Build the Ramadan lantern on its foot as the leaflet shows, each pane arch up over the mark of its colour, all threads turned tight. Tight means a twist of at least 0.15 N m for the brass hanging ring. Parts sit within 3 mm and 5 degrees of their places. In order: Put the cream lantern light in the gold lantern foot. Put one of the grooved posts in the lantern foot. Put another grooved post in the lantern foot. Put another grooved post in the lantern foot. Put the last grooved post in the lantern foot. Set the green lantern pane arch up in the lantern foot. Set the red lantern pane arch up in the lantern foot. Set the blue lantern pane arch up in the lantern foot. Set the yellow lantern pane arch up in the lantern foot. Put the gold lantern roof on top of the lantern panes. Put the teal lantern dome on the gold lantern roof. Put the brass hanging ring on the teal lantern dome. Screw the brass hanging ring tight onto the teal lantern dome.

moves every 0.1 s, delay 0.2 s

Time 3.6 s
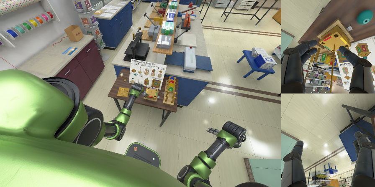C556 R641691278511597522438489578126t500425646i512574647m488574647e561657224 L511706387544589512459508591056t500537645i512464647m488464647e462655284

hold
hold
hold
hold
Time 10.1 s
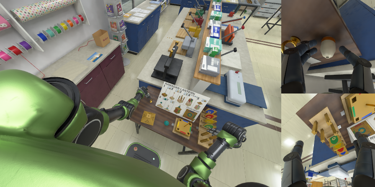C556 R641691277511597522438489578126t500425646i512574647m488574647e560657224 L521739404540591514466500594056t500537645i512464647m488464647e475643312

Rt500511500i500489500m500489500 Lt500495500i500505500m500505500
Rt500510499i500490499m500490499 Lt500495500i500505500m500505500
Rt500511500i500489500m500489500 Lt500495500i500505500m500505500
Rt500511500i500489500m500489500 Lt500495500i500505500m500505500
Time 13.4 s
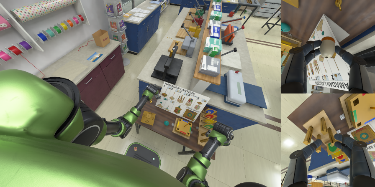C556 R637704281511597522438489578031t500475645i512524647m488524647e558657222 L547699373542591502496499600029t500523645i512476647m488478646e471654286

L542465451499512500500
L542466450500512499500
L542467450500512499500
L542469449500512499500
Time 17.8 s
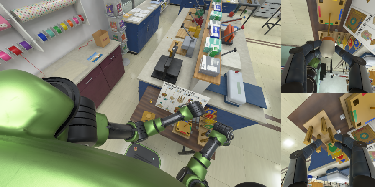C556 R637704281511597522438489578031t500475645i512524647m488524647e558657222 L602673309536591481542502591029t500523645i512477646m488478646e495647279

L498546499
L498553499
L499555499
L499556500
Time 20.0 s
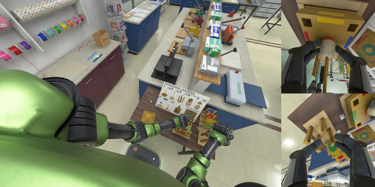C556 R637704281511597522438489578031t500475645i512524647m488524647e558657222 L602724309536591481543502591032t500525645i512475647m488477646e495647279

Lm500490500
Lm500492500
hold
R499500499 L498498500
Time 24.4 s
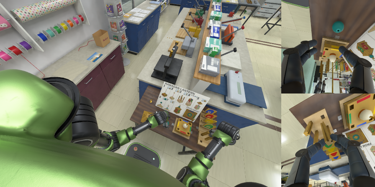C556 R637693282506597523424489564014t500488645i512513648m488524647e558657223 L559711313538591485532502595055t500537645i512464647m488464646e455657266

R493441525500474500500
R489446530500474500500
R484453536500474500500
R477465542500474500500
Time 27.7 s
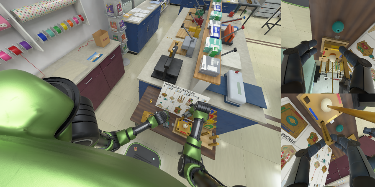C556 R596697326474597501424480438014t500488645i512513648m488524647e562655237 L559711313538591485532502595055t500537645i512464647m488464646e454657266

R500505497
R500503498
hold
hold
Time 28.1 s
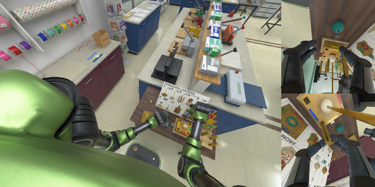C556 R596698325475597501424481438014t500488645i512513648m488524647e562655236 L559711313538591485532502595055t500537645i512464647m488464646e454657266

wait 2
R499501499
R499502499500500501500
hold
R500502499
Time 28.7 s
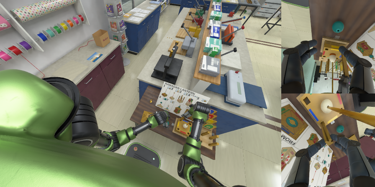C556 R596698325475597501424481438014t500488645i512513648m488524647e562655236 L559711313538591485532502595055t500537645i512464647m488464646e455657266

R500502499
R500503499
R499504499
R499506499
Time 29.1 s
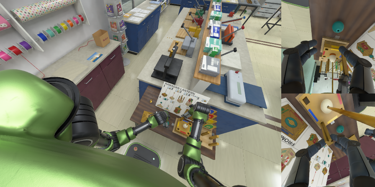C556 R596699325474597501424480438014t500488645i512513648m488524647e562655236 L559711313538591485532502595055t500537645i512464647m488464646e454657266

R499506499
R499507499
R499506499
R499507499
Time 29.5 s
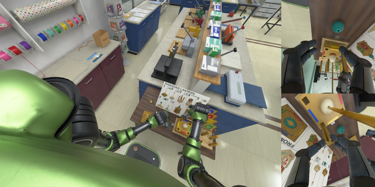C556 R596701325474597501424480438014t500488645i512513648m488524647e562655235 L559711313538591485532502595055t500537645i512464647m488464646e455657266

R499507499
R499507499
hold
hold
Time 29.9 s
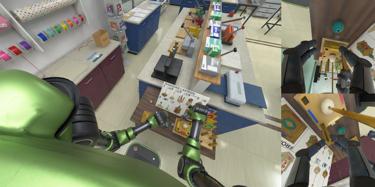C556 R596704325474597501424480438014t500488645i512513648m488524647e562656235 L559711313538591485532502595055t500537645i512464647m488464646e455657266

hold
Rt500500501i500498499
R500498500t500500501i500499500
R500489500t500499500i500501500m500501500
R501480500500501500500t500499499i500502500m500503500
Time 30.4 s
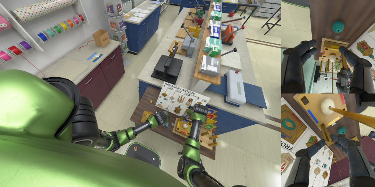C556 R596705325474597501424480438015t500487645i512514648m488524647e562656235 L559711313538591485532502595055t500537645i512464647m488464646e455657266

R507475503500507499500t500497499i500503500m500504500
R515477506500513499500t500496499i500504499m500505500
R524483506501519499500t500490500i500510499m500506500
R530489503501523499500i500508499m500502500
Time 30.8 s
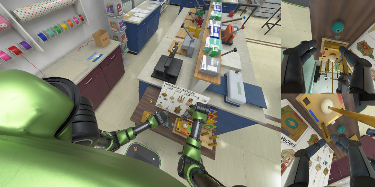C556 R598698326475597503420481443021t500484645i512517648m488527647e563655237 L559711313538591485532502595055t500537645i512464647m488464646e455657266

R533494498502524499500i500505499m500498500
R534496494501525499500m500495500
R533497490501525499500m500494500
R532498487501525498500m500496500
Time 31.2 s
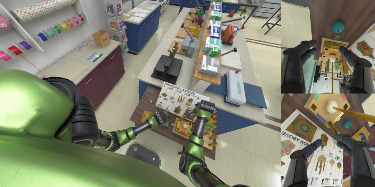C556 R607696327477597509409482462034t500476645i512524647m488529647e565654239 L559711313538591485532502595055t500537645i512464647m488464646e454657266

R531500484501525498500
R530502482501525498500
R530503480501526498500
R529503479501526498500
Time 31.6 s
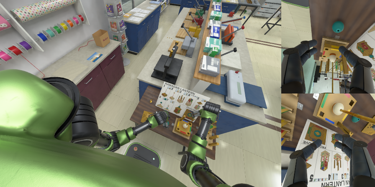C556 R617695323481597516402483488032t500475645i512524647m488524647e566654239 L559711313538591485532502595055t500537645i512464647m488464646e454657266

R528503478500525498500
R527504477500525498500
R525505476500525498500
R524505475500525498500
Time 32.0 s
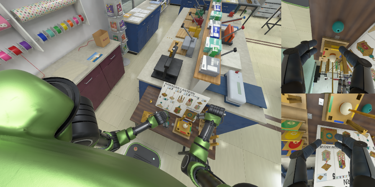C556 R627697317489597522403485517032t500475645i512524647m488524647e567654238 L559711313538591485532502595055t500537645i512464647m488464646e454657266

R523505474500525498500
R521506472500525498500
R519508471500525498500
R516509469499525498500
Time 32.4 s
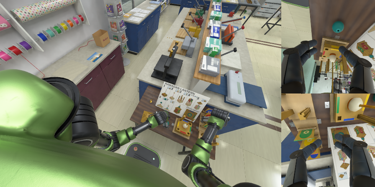C556 R636699309497597524411486543032t500475645i512524647m488524647e568655236 L559711313538591485532502595055t500537645i512464647m488464646e454657266

R512509469499525498500
R508509470499523498500
R504508475499519498500
R501506482499514499500
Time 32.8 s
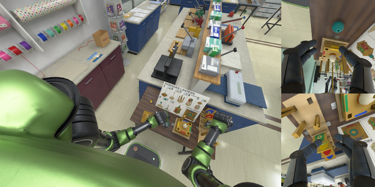C556 R641702299505597524426488566032t500475645i512524647m488524647e568655234 L559711313538591485532502595055t500537645i512464647m488464646e454657266

R500503489
hold
R499500498
hold
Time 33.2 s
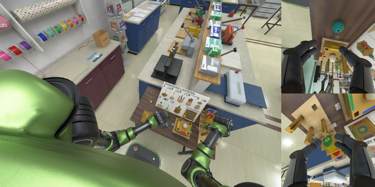C556 R642704294510597522437489577032t500475645i512524647m488524647e567655232 L559711313538591485532502595055t500537645i512464647m488464646e454657266

hold
R499505498
R500511497501500499500
R500519497
R500523498
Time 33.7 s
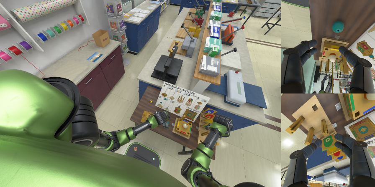C556 R642705293510597521437490577032t500475645i512524647m488524647e567655232 L559711313538591485532502595055t500537645i512464647m488464646e454657266

R500522498
R500518499500500500500
R500511499
hold
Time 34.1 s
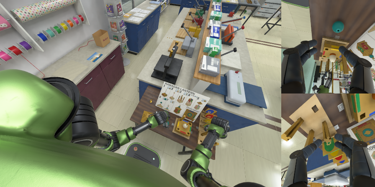C556 R643712293510597522437489577032t500475645i512524647m488524647e566656231 L559711313538591485532502595055t500537645i512464647m488464646e454657266

hold
hold
Rt500508500i500493500
Rt500508501i500494501
Rt500508501i500494501
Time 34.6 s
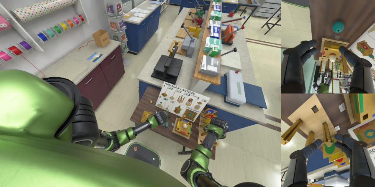C556 R643714292510597522437489577031t500476645i512524647m488524647e566656231 L559711313538591485532502595055t500537645i512464647m488464646e454657266

Rt500507500i500493500
Ri500492499
Ri500494499
Ri500494499
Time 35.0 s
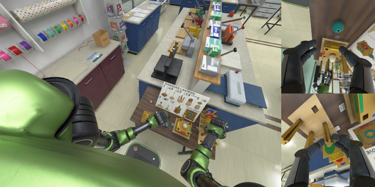C556 R643714292510597522437489577016t500486646i512515647m488524647e566656231 L559711313538591485532502595055t500537645i512464647m488464646e454657266

Rt500503499i500492498
Rt500505499i500491498
Rt500506498i500490497
Rt500507498i500489496
